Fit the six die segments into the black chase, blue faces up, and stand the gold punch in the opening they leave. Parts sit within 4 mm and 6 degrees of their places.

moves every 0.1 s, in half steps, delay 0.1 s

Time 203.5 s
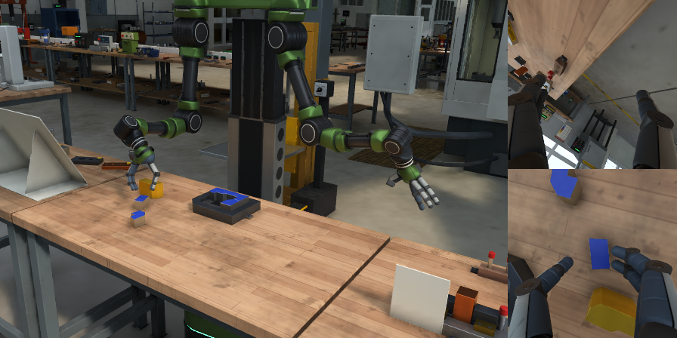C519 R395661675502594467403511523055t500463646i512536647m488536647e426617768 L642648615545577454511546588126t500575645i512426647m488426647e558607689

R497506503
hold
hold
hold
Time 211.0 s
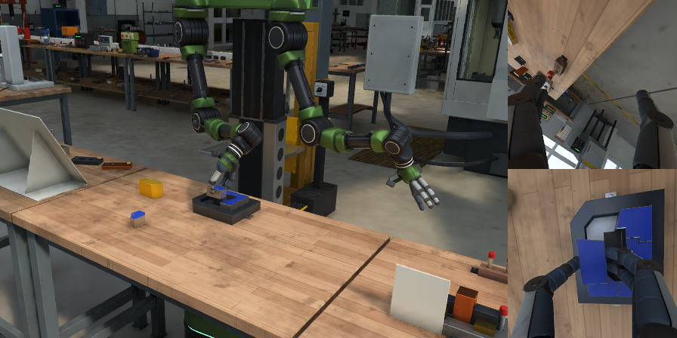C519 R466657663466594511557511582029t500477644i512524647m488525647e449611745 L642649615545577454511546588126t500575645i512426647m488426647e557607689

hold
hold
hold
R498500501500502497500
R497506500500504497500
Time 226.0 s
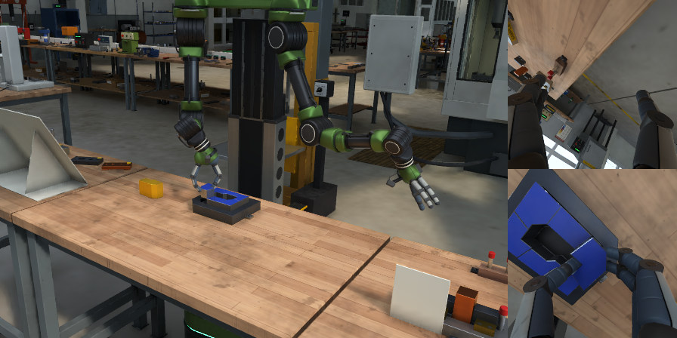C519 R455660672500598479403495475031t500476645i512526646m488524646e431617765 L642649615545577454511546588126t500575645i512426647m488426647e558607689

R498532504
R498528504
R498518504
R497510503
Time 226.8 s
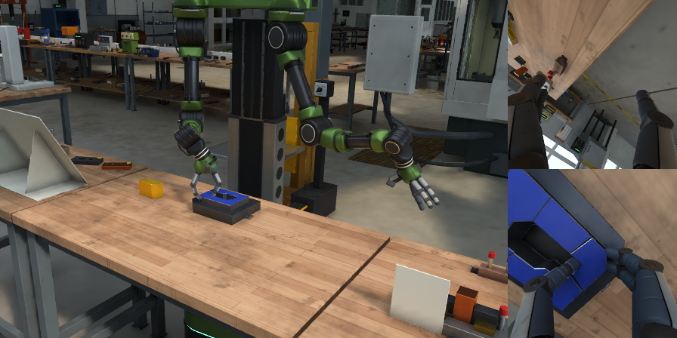C519 R455668672501598479403495475031t500476645i512526646m488524646e431617766 L642649615545577454511546588126t500575645i512426647m488426647e558607689

R498500501t500513496i500488497m500488496
Rt500500501i500499500m500499500
Rt500499500i500501500m500501500
Rt500498500i500503500m500503500
R500502503t500497500i500504500m500504500
Rt500494500i500505500m500506500
Rt500493500i500503500
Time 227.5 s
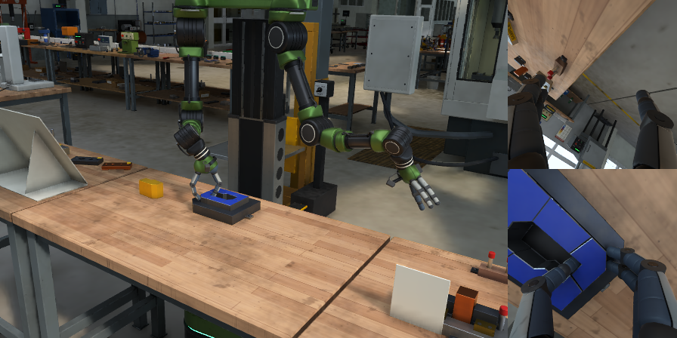C519 R455668672501598479403495475038t500473645i512529647m488527647e431617766 L642649615545577454511546588126t500575645i512426647m488426647e558607689

hold
Rt500498500m500503500
hold
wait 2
R498478504t500491500i500509500m500511500
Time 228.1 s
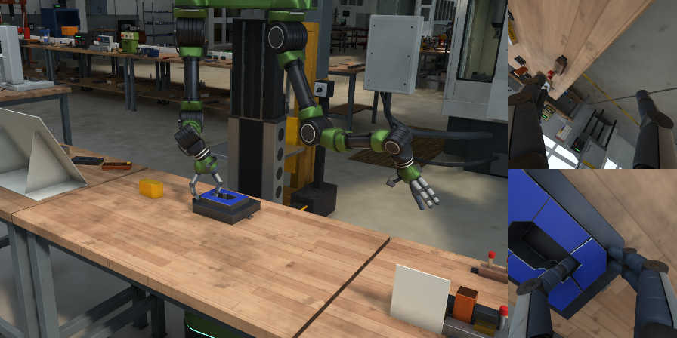C519 R455668672500598479403495475047t500467645i512531647m488532646e431617766 L642648615545577454511546588126t500575645i512426647m488426647e558607689

R494458505500502500500t500483500i500518500m500522499
R476442515503514500500t500476500i500525500m500526499
R454442526506526498500t500476500i500525500m500523500
R427448540509538498500
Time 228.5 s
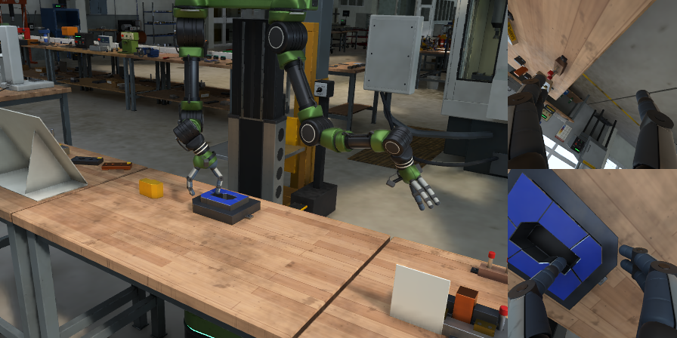C519 R453662673500598480402495479086t500448646i512550647m488553646e431617766 L642649615545577454511546588126t500575645i512426647m488426647e558607689

R409458550510544497500m500506500
R395468558510548497500
R388476562510550497500
R383484566510550497500
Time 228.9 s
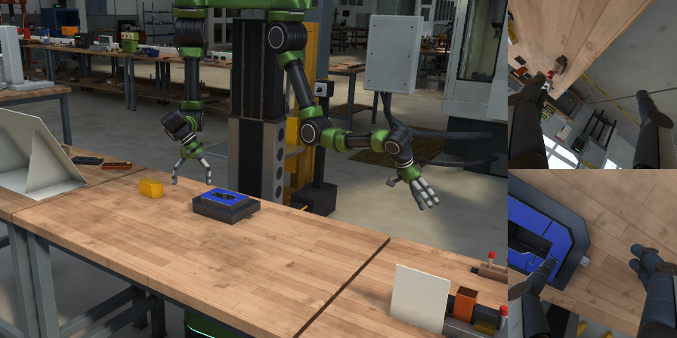C519 R436655682498599486400499506109t500436645i512563647m488562646e431618775 L642648615545577454511546588126t500575645i512426647m488426647e558607689

R380488566512550498500
R380492566512548498500
R380496566510548500500
R383502563510548500500
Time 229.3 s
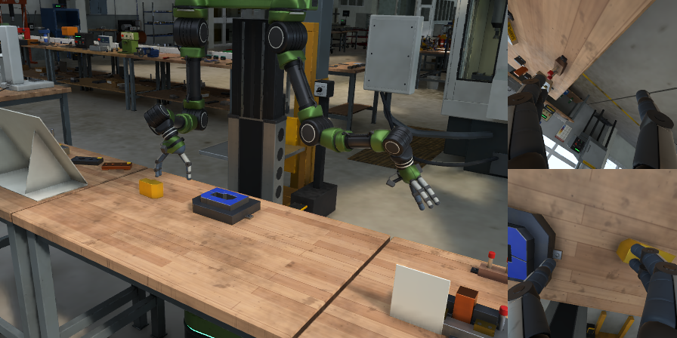C519 R419653691497600492405499530109t500436645i512563647m488563646e432618779 L642649615545577454511546588126t500575645i512426647m488426647e558607689

R388506562512548498500
R400510555512546498500
R416516546509542498500
R442522533507532499500
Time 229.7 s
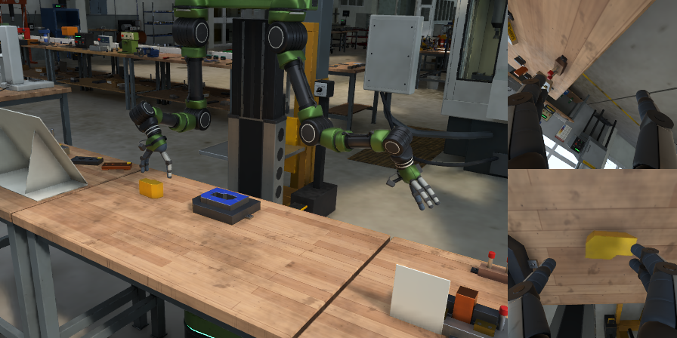C519 R402654701498600499416499554109t500436645i512563647m488563646e435617781 L642648615545577454511546588126t500575645i512426647m488426647e558607689

R465524521506522501500
R483520511
hold
hold
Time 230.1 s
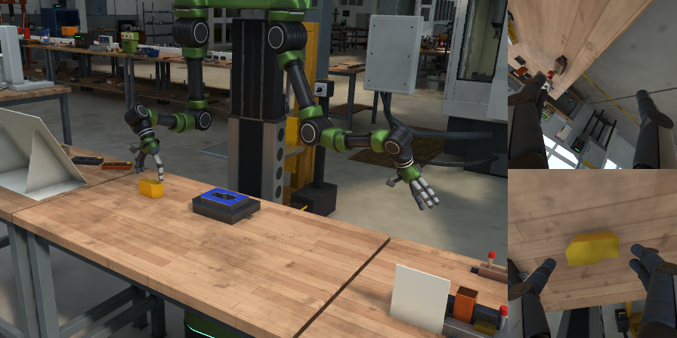C519 R396658704498600502423497563109t500436645i512563647m488563646e436617781 L642648615545577454511546588126t500575645i512426647m488426647e558607689

hold
hold
R497512503t500501500m500498500
R497524503499502498500t500509501i500494501m500493501
R497536503t500503500i500498500m500497500
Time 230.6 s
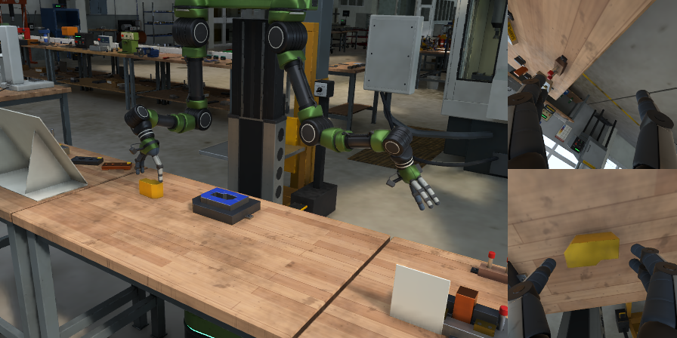C519 R396659704498600502423497564108t500437645i512563647m488562646e436617781 L642648615545577454511546588126t500575645i512426647m488426647e558607689

R497540503t500508501i500494501m500493501
R497538503t500498500i500500499m500501500
R500534503
R500522503498500501500t500497499i500501499
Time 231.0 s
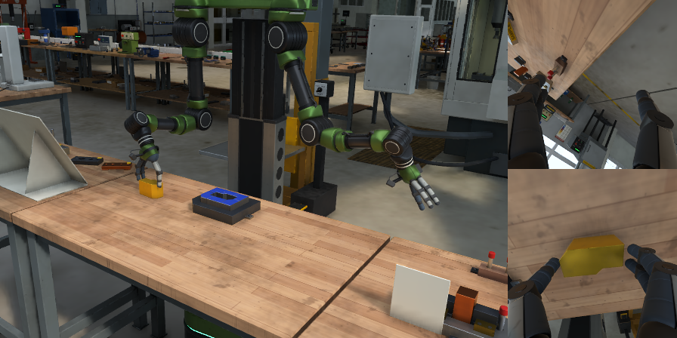C519 R396665704498600502423497564098t500442646i512558647m488557647e436617781 L642648615545577454511546588126t500575645i512426647m488426647e558607689

hold
hold
hold
hold
Rt500506500i500495500m500496500
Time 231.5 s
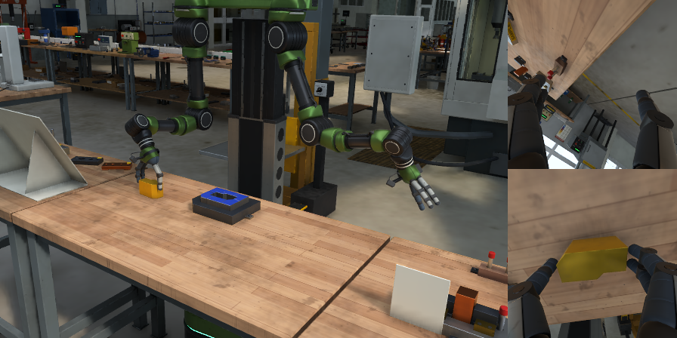C519 R396667704498600502423497564102t500440645i512559647m488559647e437617782 L642648615545577454511546588126t500575645i512426647m488426647e558607689

hold
Rt500506500i500495500m500496500
Rt500501500i500495500m500496500
Ri500495500m500496500
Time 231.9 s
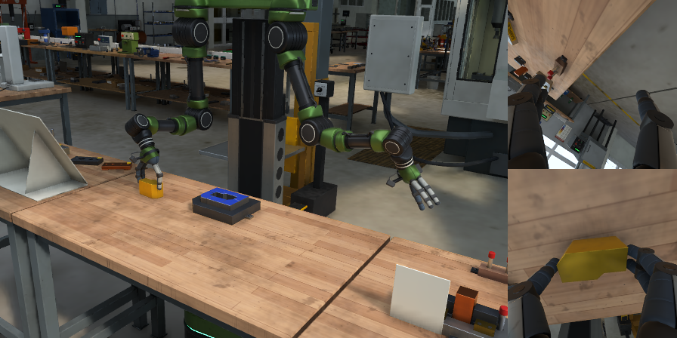C519 R396667704498600502423497564092t500444645i512554646m488555647e437617782 L642649615545577454511546588126t500575645i512426647m488426647e558607689

Ri500495500m500496500
Ri500499500m500495500
Rt500507501i500496501m500497501
Rt500520500i500487500m500488500
Rt500531498i500477499m500479499
R500490503t500534496i500474498m500475498
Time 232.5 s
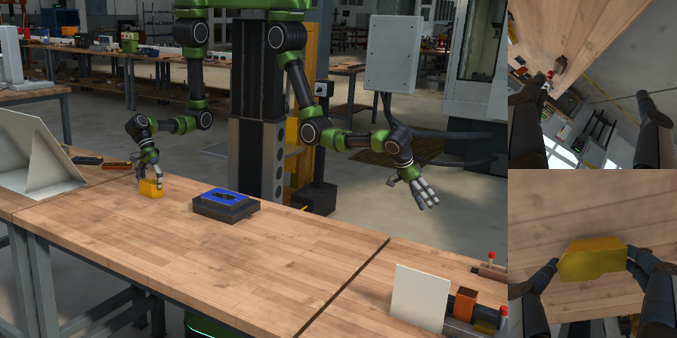C519 R396667704498600502423497564089t500445645i512552647m488552647e437617782 L642648615545577454511546588126t500575645i512426647m488426647e558607689

R500470503t500534496i500473498m500474498
R513448497
R536426483500498500500
R568420472
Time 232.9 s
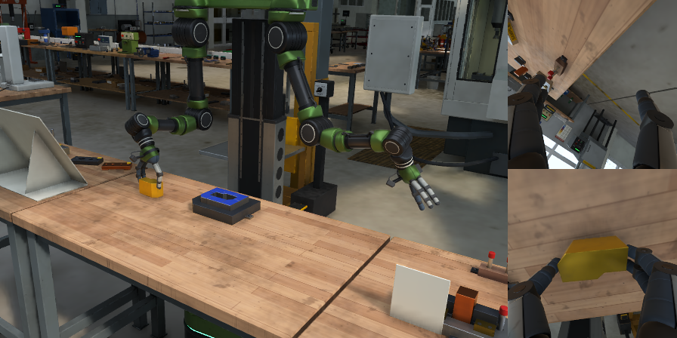C519 R396665704498600502424497564087t500447645i512552647m488552647e437617782 L642648615546576454511546588126t500575645i512426647m488426647e558607689

R593416462500496500500
R609428456499496498500
R618440451
R620456450499496498500
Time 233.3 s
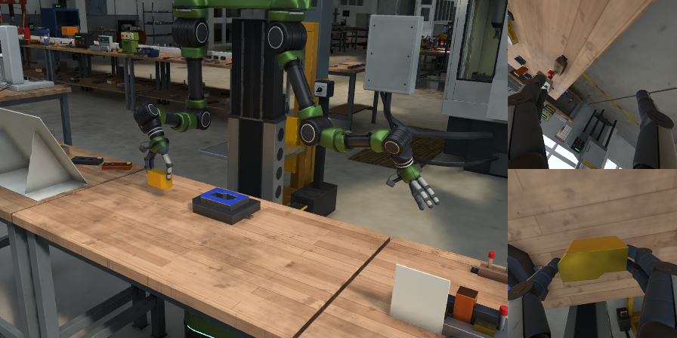C519 R409654698497600502422496563087t500447645i512552647m488552647e435617783 L642648615546576454511546588126t500575645i512426647m488426647e558607689

R621464449499496498500
R622470450
R624474449497496497500
R627480449
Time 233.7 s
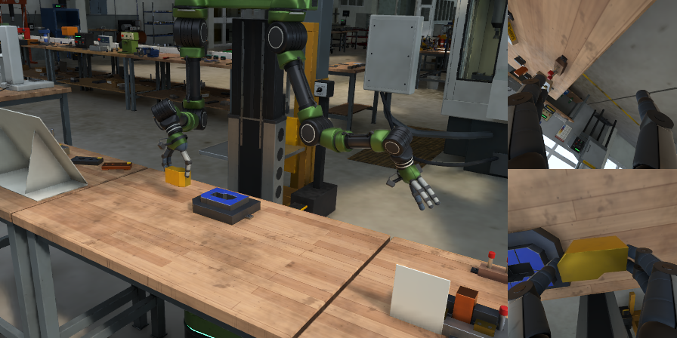C519 R428649689497600502421496561087t500447645i512552647m488552647e432618780 L642648615546576454511546588126t500575645i512426647m488426647e558607689

R627482449499496498500
R626486448499496498500
R624488449499496498500
R618494451499496498500
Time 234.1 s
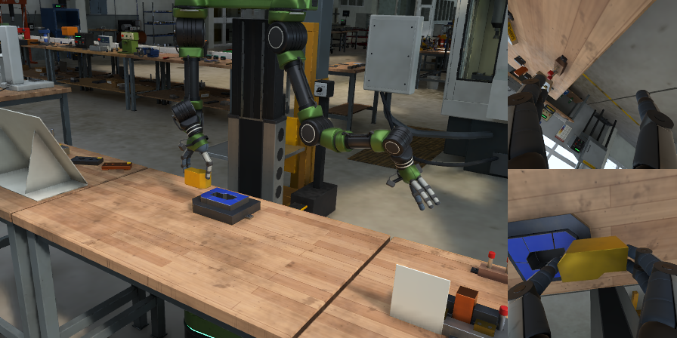C519 R448647681497600502420496560087t500447645i512552647m488552647e431618772 L642649615546577454511546588126t500575645i512426647m488426647e558607689

R609498456499496498500
R588504466
R563512476
R535512486499498498500
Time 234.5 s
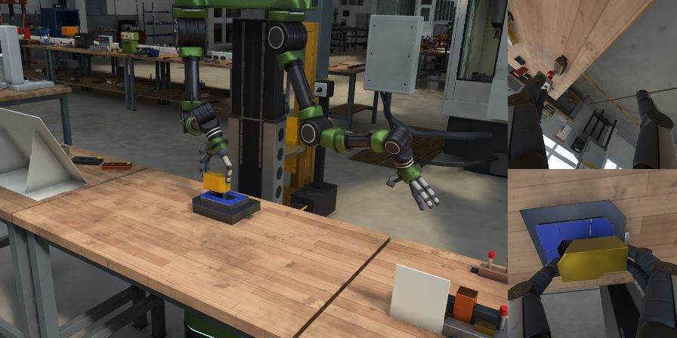C519 R467648673497600502419497558087t500447645i512551647m488552647e434617763 L642649615545577454511546588126t500575645i512426647m488426647e558607689

R515508496
hold
hold
hold
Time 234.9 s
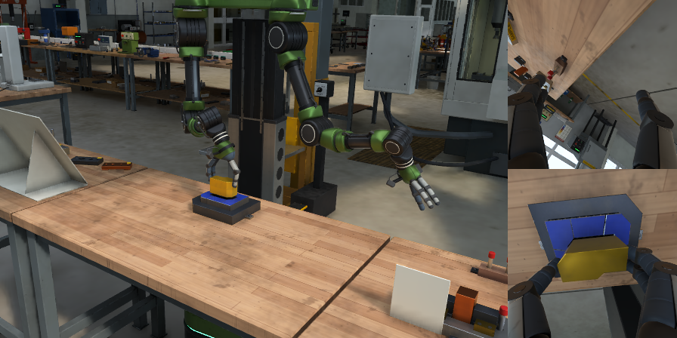C519 R471651671498600502418497557087t500447645i512551647m488552647e435617761 L642649615545577454511546588126t500575645i512426647m488426647e558607689

hold
R501496502
R503500503499500498500
R501504504
R500504503
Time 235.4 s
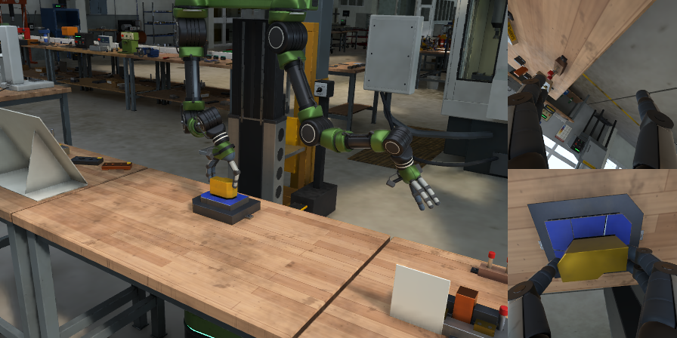C519 R471652671498600502418497557087t500447645i512551647m488552647e435617761 L642649615545577454511546588126t500575645i512426647m488426647e558607689

R500506503
R500508503
R500516503
R500522503
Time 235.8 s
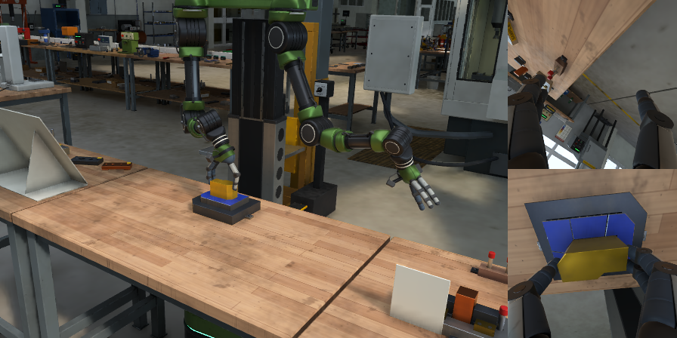C519 R471655671498600501418498557087t500447645i512552647m488552647e434617762 L642648615545577454511546588126t500575645i512426647m488426647e558607689

R500526503
R498524504
R498516504
R498508504
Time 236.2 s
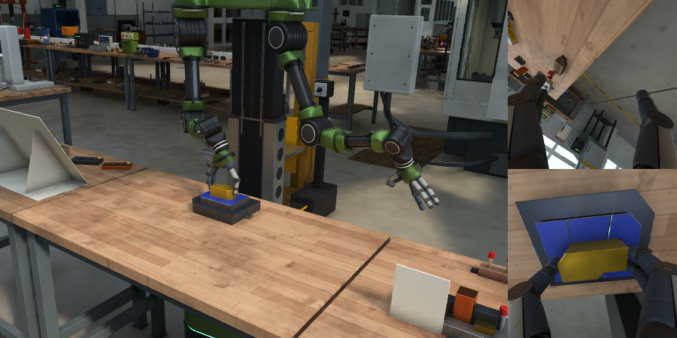C519 R471660671498600501418498557087t500447645i512552647m488552647e434617763 L642649615545577454511546588126t500575645i512426647m488426647e558607689

R500502503
R500498503
hold
hold
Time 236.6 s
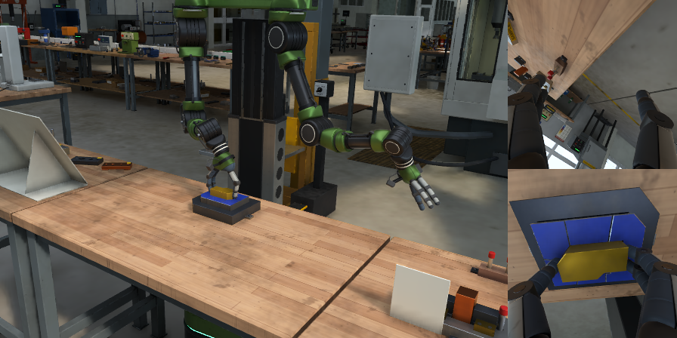C519 R471662671498600501418498557087t500447645i512552647m488552647e434617763 L642648615545577454511546588126t500575645i512426647m488426647e558607689

R498504504t500525498i500479499m500480499
Rt500509500i500493500m500493500
Rt500499500i500501500m500501500
Rt500498500i500502500m500502500
Rt500497500i500503500m500503500
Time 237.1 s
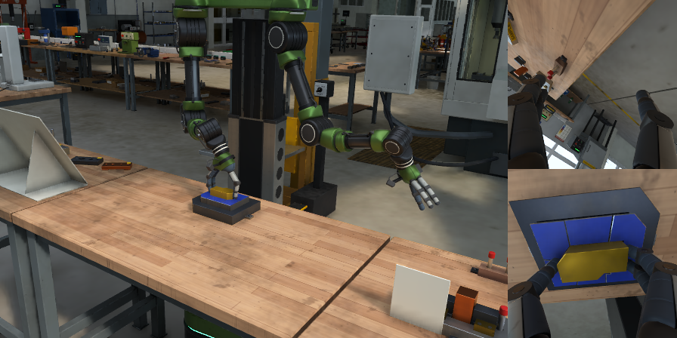C519 R471662671498600501418498557090t500445645i512553646m488553647e434617763 L642649615545577454511546588126t500575645i512426647m488426647e558607689

Rt500496500i500504500m500504500
Rt500494500i500506500m500506500
Rt500496500i500504500m500504500
hold
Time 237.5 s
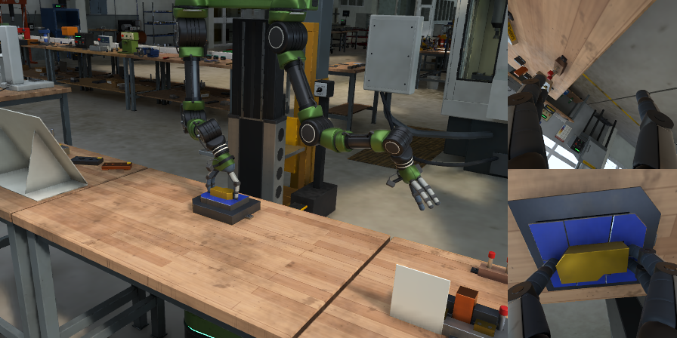C519 R471663671498600501418498557100t500440645i512558646m488558647e434617763 L642649615545577454511546588126t500575645i512426647m488426647e558607689

hold
hold
Rt500500501
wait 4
R500478503497500500500
R498454504493502498500
R491420505486502496500
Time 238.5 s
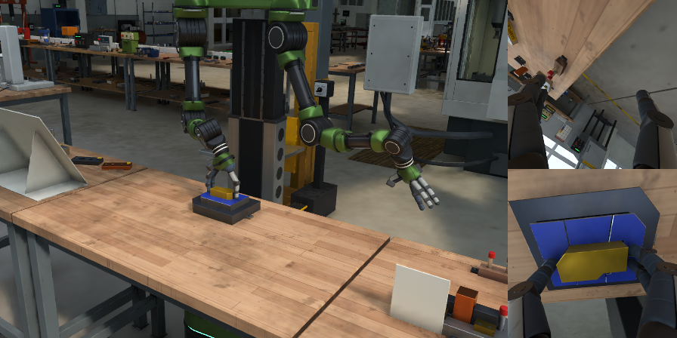C519 R471661671498600501418498557102t500439646i512559646m488559647e434617763 L642649615545577454511546588126t500575645i512426647m488426647e558607689

R481400505481506493500
R458396506471510490500
R437408508464516488500
R418430508460520486500
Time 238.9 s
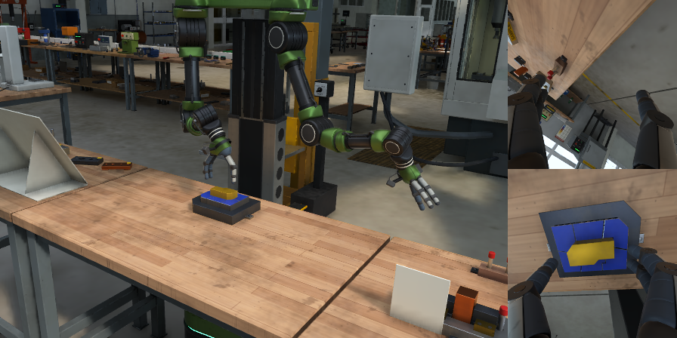C519 R468647671502599489420509560102t500439646i512559646m488559647e433617767 L642649615545577454511546588126t500575645i512426647m488426647e558607689

R407450507459524488500
R401468507458526490500
R400482508458528493500
R403490508461526494500
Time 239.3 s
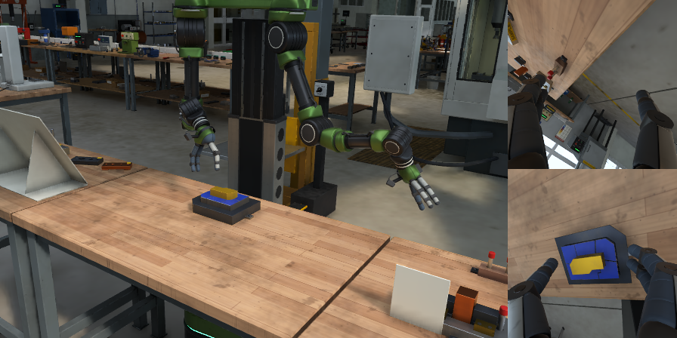C519 R453638671506594466430528566102t500439646i512559646m488559647e430618781 L642648615545577454511546588126t500575645i512426647m488426647e558607689

R411496506465524495500
R427500506472520497500
R444502505479516499500
R467502504486510502500
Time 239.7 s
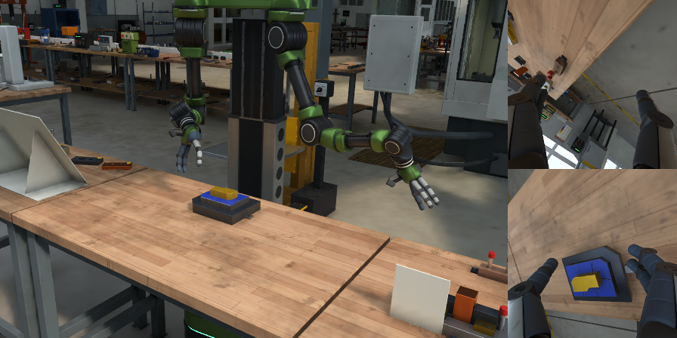C519 R440638671504586449439543567102t500439646i512559646m488559647e432616795 L642648615545577454511546588126t500575645i512426647m488426647e558607689

hold
R494500502
hold
hold
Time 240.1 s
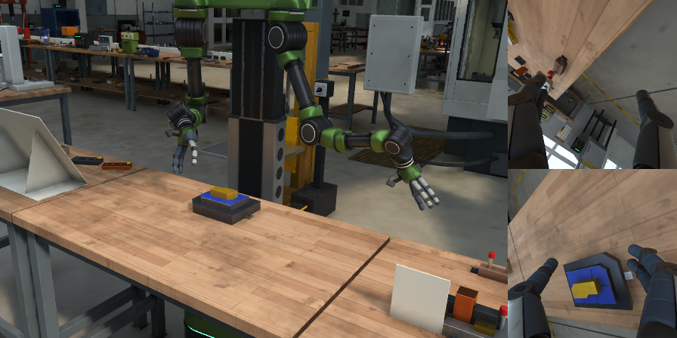C519 R437638671501583445441545567102t500439646i512559646m488559647e433615798 L642649615545577454511546588126t500575645i512426647m488426647e558607689

hold
hold
hold
hold
